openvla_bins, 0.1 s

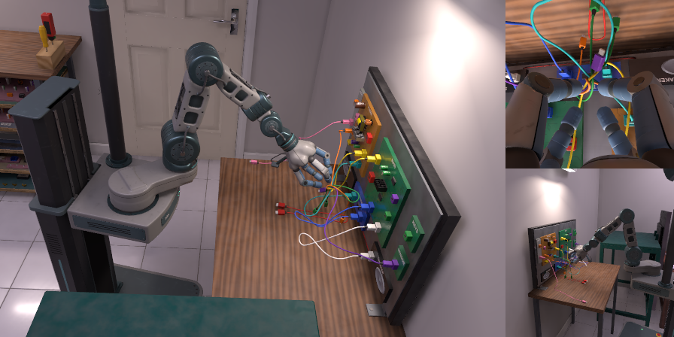R 233 30 1415, 68 65 33, 64 -75 17, 34, tips 0 -26 158, 27 0 157, 0 27 157, -27 0 157. Base. Camera 1068, 9 -78 -62

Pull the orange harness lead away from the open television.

128 128 128 128 128 128 44 128 124 130 133 128 130 128 134 130 123 128 130 128 128 128
